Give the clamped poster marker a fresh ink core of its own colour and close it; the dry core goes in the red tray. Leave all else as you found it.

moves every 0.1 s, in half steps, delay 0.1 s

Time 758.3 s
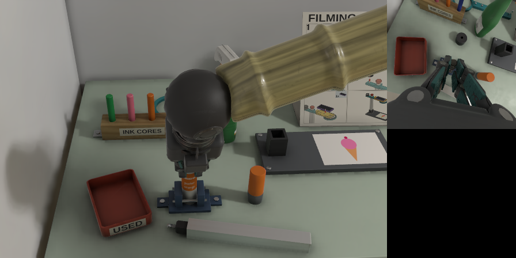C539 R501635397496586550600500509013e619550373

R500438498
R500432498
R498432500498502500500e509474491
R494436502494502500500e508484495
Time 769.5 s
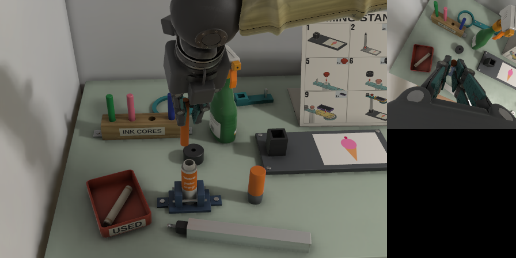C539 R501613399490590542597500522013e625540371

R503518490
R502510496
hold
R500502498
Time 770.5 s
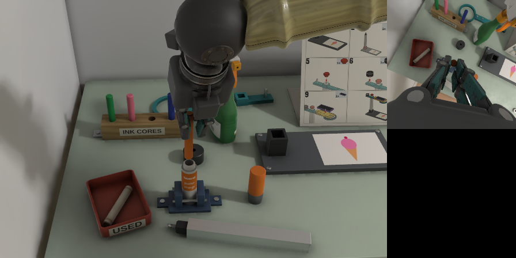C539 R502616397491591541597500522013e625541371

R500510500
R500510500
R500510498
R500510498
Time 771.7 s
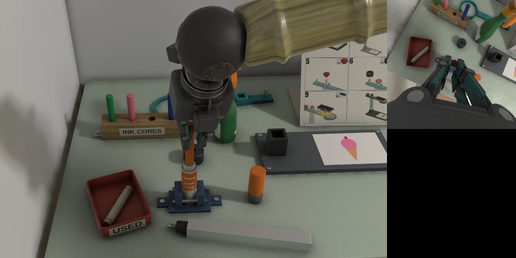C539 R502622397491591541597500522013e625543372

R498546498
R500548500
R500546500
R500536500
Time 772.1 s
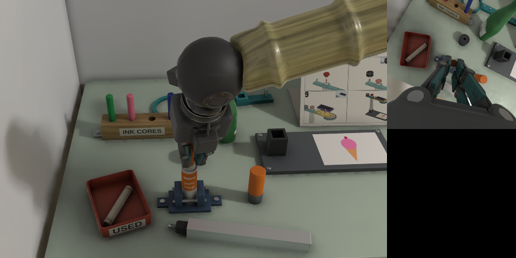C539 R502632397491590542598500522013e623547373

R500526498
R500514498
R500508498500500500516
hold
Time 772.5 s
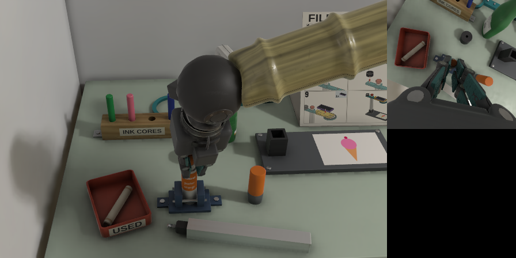C539 R502637397491590542597500522013e622549374

hold
R500500500
hold
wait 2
R500486500
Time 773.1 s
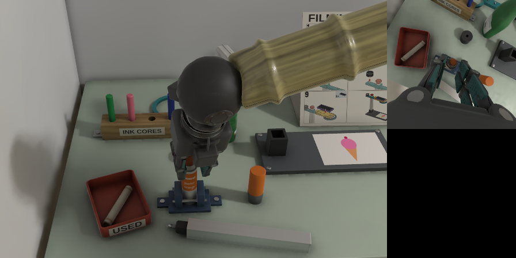C539 R502637397491590542597500522030e622549374

R502472500498500500503
R510460501494496496500
R522458504489490493507
R535472507485484491500
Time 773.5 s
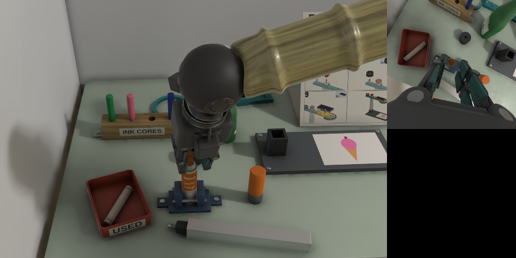C539 R504631397491592538597499524030e626547374

R545490510479482490511
R549502510477480488500
R549502510475478488508
R549500510475478488500
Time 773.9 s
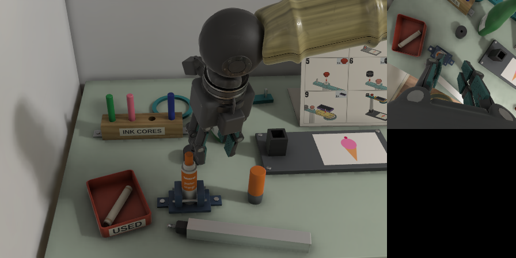C539 R512629399494597525593496536041e633549375

R551502512475478490504
R553516512477480492500
R555528512479482494500
R547544510486488495500
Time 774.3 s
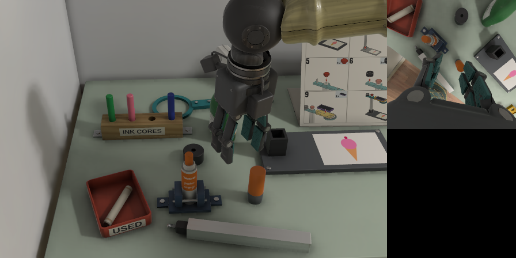C539 R523630401498600507586498552050e641554378

R535554507
R522544504
R512528501
R506514502
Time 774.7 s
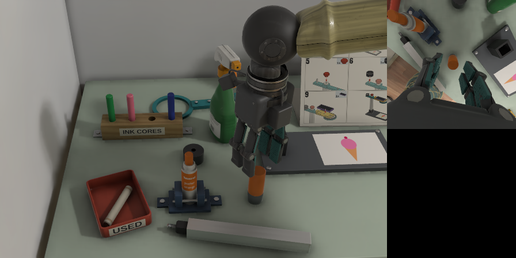C539 R531640403500600500583500556050e647560379

R504508500
R502502500500498500500
R500500500
R500500500500500500500
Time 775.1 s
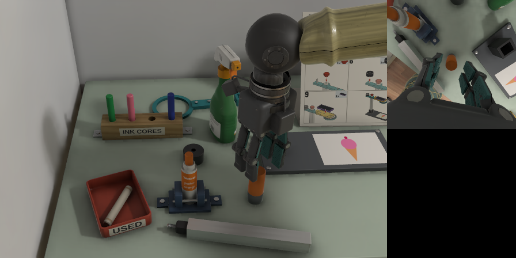C539 R532642403500600500582500557050e648561380

hold
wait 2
R498510498
R498524498500500500496
R500542498
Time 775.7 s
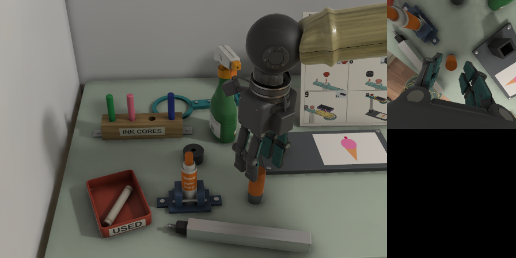C539 R532643403500600500582500557050e648562380

R500556500500500500492
R500560500e495538508
R500554500e496532506
R500542498e496522504
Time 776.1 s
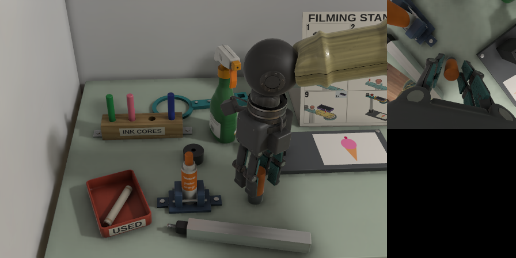C539 R532654403500600500582500557042e647567381

R498526500
R500514500
R500508500500500500497
R500502498
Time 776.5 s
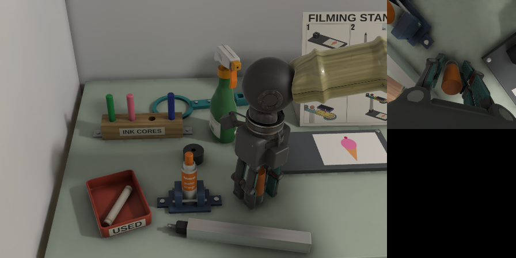C539 R532661403500600500582500557042e646571382

hold
R500498500500500500483
hold
R500500500
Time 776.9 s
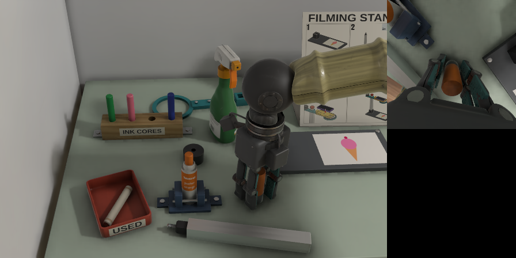C539 R532661403500600500582500557026e646571382

hold
R500498498
R500484498
R500466500
R498440500500498500500
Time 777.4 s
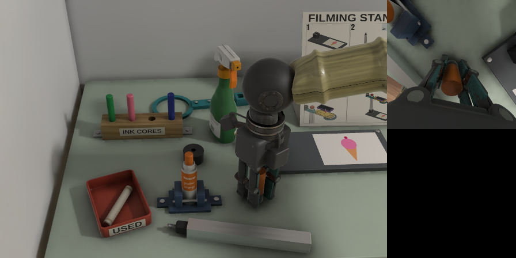C539 R532660403500600500582500557026e646570382

R496418498500494500500
R492400499500488500500
R486394499500482498500
R466402499500476498500
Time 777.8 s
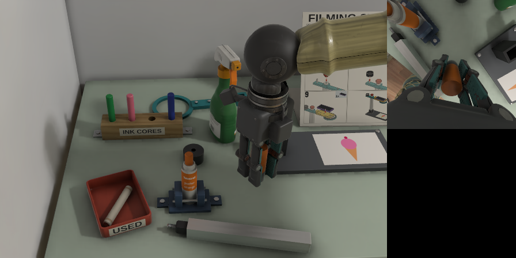C539 R531644403499600500580500561026e648563380

R444418497500470500500
R421452494500464500500
R407480495502462500500
R403498494502464500500
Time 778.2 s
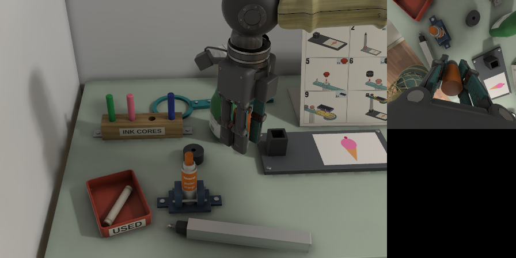C539 R520626402500600500564500577026e637557378

R411502493502468500500
R442510497502480500500
R470516498500490502500
R490516501500496502500
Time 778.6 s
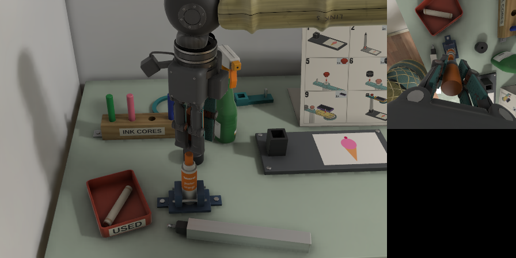C539 R502627401501600500545500589026e619560377

R496508500
hold
R498500500
hold
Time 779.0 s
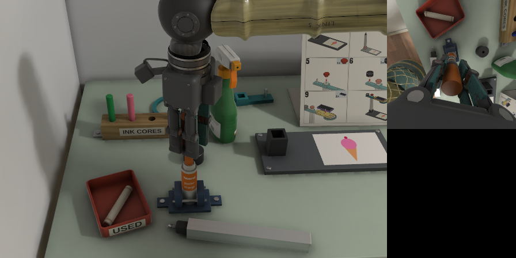C539 R501629401500600500544500590026e618560377

R500500500500498500500
hold
R500500498500500500500
hold
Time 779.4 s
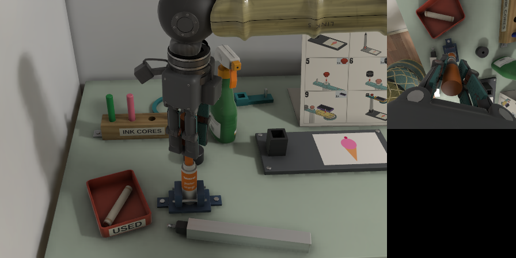C539 R501629401500600500543500590026e618561377

R502504500
R502506500
R502510500
R500510498
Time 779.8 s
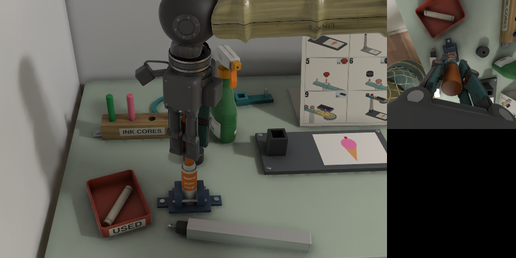C539 R501630401500600500544500590026e618561377

R500510498
R500510500
R500510500
R500510500
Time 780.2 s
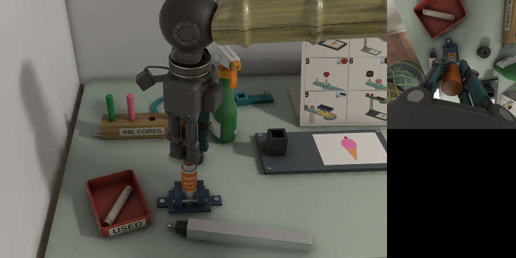C539 R501633401500600500544500590026e618562377

R500510498
R500512498
R500512500
R500510500
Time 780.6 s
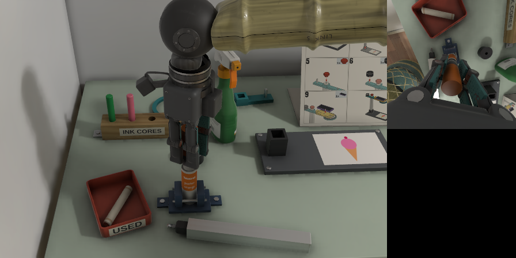C539 R501635401500600500544500590026e618564377

R500510500
R500510500
R500506500
R500500500
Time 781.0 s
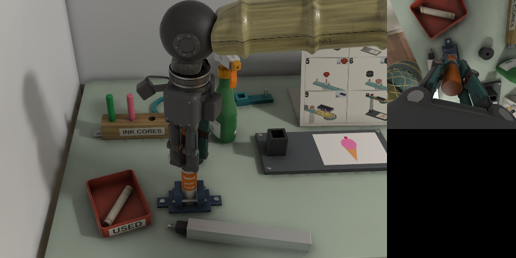C539 R501637401500600500544500590026e618564378

hold
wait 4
R500500500500524500500
R500502498500552500500
R500502498500578500500
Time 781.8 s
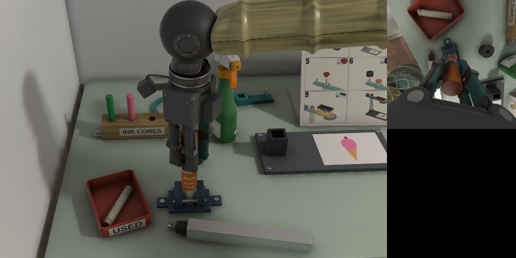C539 R501637401500600500554500584026e618564378

R500502498500596500500
R500502498500604500500
R500502498498604502500
R500502498498604502500
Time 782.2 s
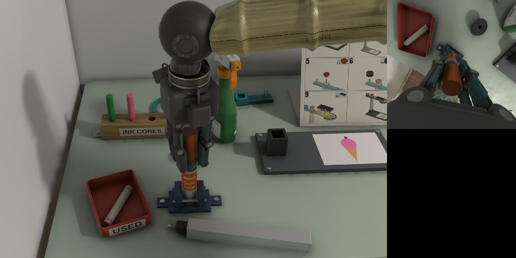C539 R501637401500600500596500528026e617560376

R500502498498606500500
R498502498498606500500
R498502498500606502500
R498502500500606502500
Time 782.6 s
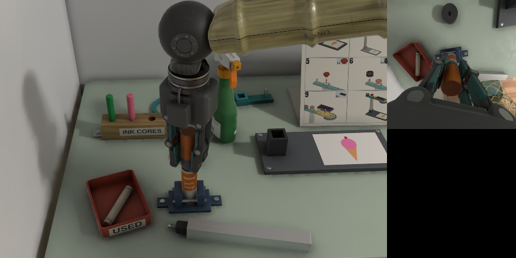C539 R501637401500600500587500452026e616556375

R498502500498606502500e491468487
R498502500500606502500
R498502500500606500500
R498502500498606500500
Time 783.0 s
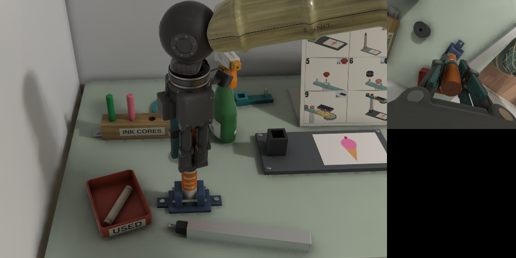C539 R501637401500600500527500404026e614549372

R498502500500606502500
R498502500500606500500
R498502500500606500500
R500504500500606502500
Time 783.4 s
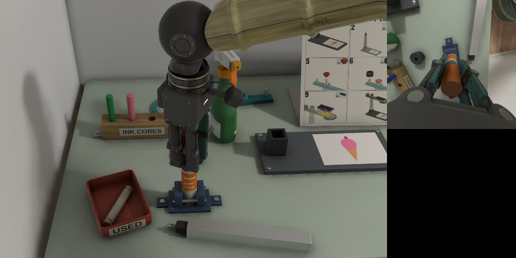C539 R501637401500600500442500419026e610542368

R500504502500604502500e482466477
R500504502498604502500
R500504500500606500500
R500504500500606500500
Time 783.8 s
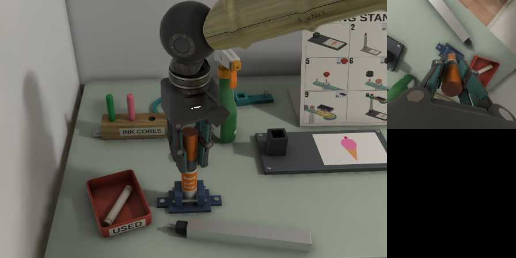C539 R501637401500600500403500474026e607536364

R500504500500606500500
R500504500500606500500e469464466
R500504500500606500500
R500504500500606500500
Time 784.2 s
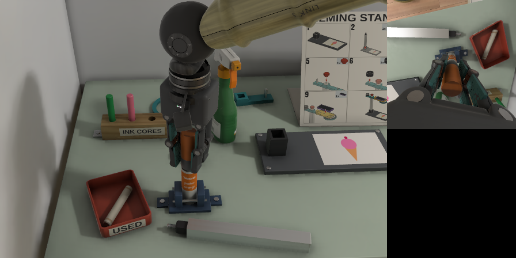C539 R501637401500600500414500551026e602529358

R502504500500604500500
R502504500500586500500e485486485
R502504500500560500510
R502504500500512500500
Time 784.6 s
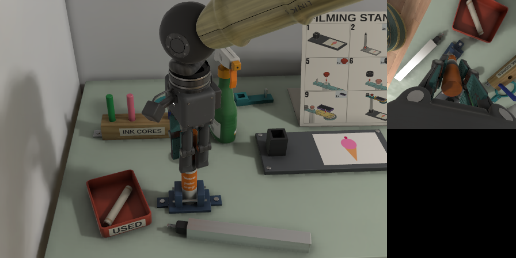C539 R501637401500600500469500595032e596524352

R498500498500462500500
R498498500500424500500
R500498502502404500500
R500500500502396500500
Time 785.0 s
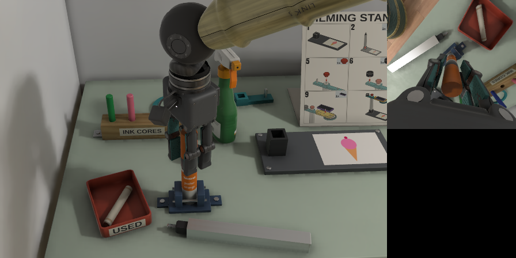C539 R501638401500600500430500571036e601528357

R500498498500394500500
R500500498500394500500
R500500500500394500500
R500500500502394498500
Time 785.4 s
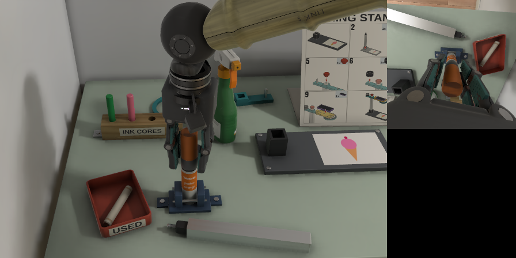C539 R501637401500600500400500509036e606534363

R498500500502396500500
R498500498500394500500e518530519
R500500500500394500500
R500498498500394500500
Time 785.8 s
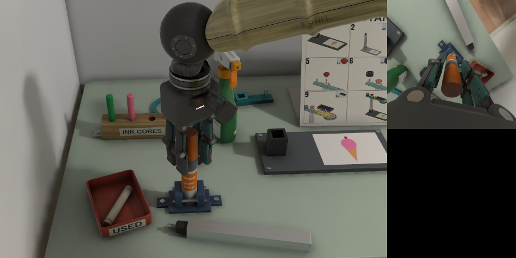C539 R501637401500600500430500428036e611543369

R500500500500394498500
R500500500502394498500
R498500500502394500500
R500500500500396500500
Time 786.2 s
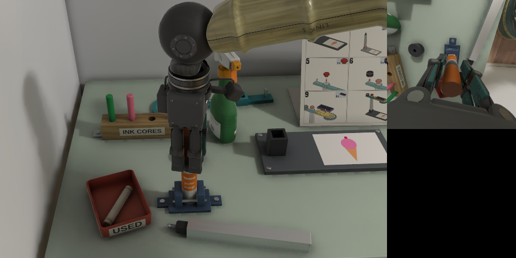C539 R501637401500600500502500400036e614550372

R502500500500396500500
R498500498500394500500
R500500498502394498500
R500500500502394498500
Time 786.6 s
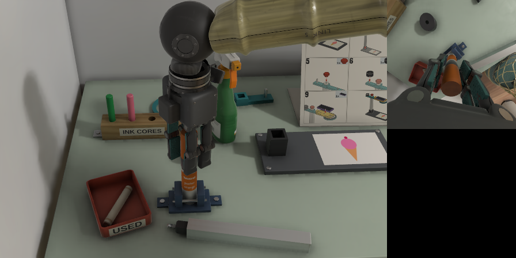C539 R501637401500600500572500431036e616556375

R500500500500394500500
R500500500500394500500
R500500500500394500500
R498500498502394500500
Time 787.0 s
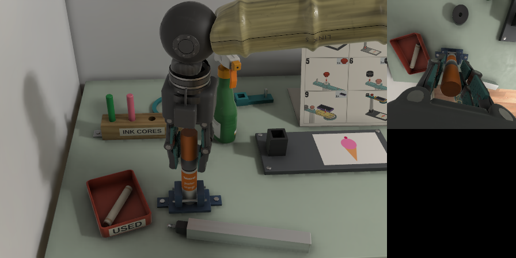C539 R501637401500600500600500493036e617560376

R500500498502396500500
R500498500502394498500
R500500500500398498500
R498500500500414500500
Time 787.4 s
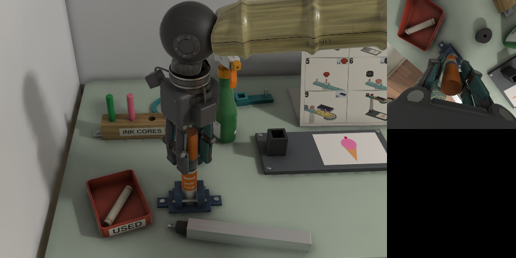C539 R501637401500600500575500566036e618564378

R500500500502436500500
R500498498502464500500
R500500498
hold
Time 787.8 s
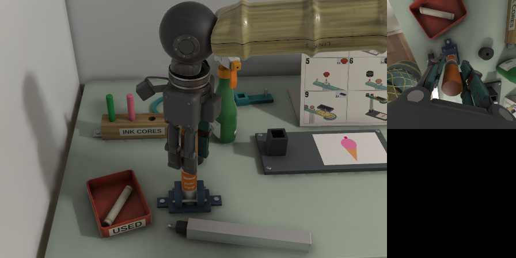C539 R501637401500600501543500590036e618567378

hold
R500500500498524500486
R500500500498552500500
R500498500500578500500
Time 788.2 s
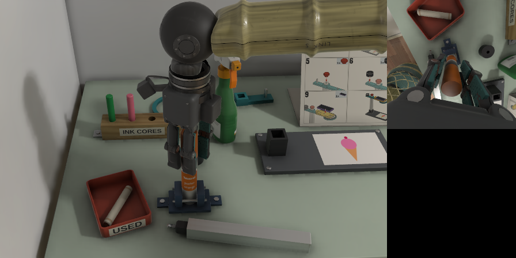C539 R501637401500600500554500584031e618567378

R500498500500596500500
R500498500500604500500
R500498500500606500496
R500498500500606500500e493472491
